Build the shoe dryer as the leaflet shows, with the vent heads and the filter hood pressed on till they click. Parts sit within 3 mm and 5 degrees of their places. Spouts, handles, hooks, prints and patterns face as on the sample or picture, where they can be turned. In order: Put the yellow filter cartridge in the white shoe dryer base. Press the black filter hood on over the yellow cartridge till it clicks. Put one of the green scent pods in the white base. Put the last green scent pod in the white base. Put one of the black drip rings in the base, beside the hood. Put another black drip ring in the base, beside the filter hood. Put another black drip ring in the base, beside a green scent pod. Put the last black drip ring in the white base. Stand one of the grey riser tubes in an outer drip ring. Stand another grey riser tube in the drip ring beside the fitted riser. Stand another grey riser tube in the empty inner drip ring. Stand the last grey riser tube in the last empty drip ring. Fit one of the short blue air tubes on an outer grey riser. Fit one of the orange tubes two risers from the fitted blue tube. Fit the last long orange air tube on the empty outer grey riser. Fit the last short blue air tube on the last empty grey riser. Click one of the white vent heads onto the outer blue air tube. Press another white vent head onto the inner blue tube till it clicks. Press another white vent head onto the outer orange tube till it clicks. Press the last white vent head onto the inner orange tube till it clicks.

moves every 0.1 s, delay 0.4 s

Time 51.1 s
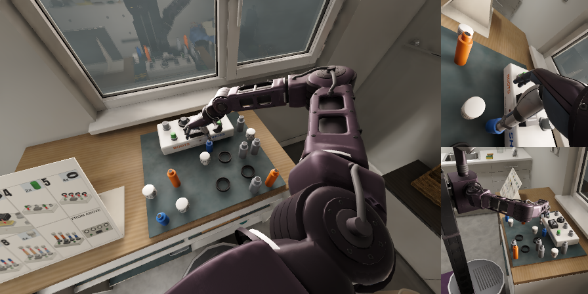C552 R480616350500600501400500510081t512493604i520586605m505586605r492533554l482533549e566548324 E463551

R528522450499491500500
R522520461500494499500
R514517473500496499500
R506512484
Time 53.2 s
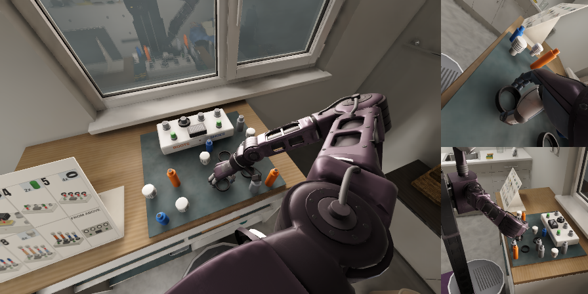C552 R501639318500600500402500480054t512507604i520573605m505574605r492533556l483533550e579556315 E463551

Rt500515499i499494500m500496499
Rm500495499r500500497
Ri499492500m500494499l501500498
Rm500493499r500500498
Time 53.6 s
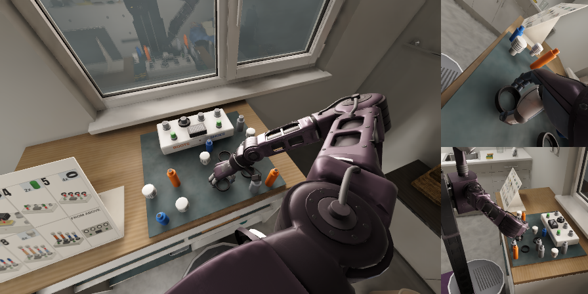C552 R501639318500600500402500480053t513507604i520572605m505573605r492533555l482533550e579556315 E463551

R498501495r500500498l501500498
hold
Rr500500498l500500498
hold
Rr500500498l500500498
R498500495
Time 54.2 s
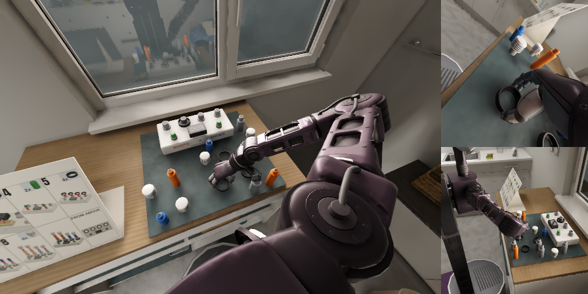C552 R501639318500600500402500480051t512509604i520572605m505572605r492533551l483533545e578556316 E463551

R498491497500501500500
R497480501500502500500r500501499l500501499
R493472514500505499500
R488470528500508499500
R484471540501511499500
R483473545501513500500i500493500r499501499l500501500
